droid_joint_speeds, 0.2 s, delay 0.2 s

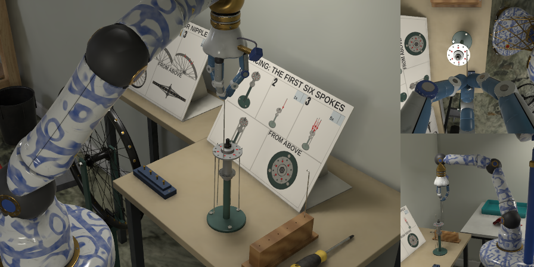R joints 58 35 81 81 -34 93 -130, 505 -62 1203, 0 0 -100, -86 52 0, 1, tips 0 -8 146, 7 4 147, -7 4 146. Torso joints 574. Base. Camera -248 -855 1778, 55 64 -53, 75 -66 -1

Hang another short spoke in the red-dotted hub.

[0.03, 0.04, -0.03, 0.19, -0.03, -0.18, 0.05, 1.00, 0.000, 0.000, 0.000, 0.000, 0.000, 0.000, 0.000, 0.000, 0.000, 0.000, 0.000, 0.000, 0.00]
